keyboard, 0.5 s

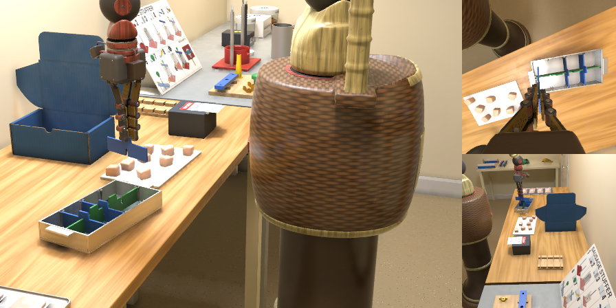R -221 501 1462, 0 100 2, -60 2 -80, 3. Camera 673, 0 35 94, 100 -1 0

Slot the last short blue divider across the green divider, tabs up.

> a7 f55 s37 q7 x3
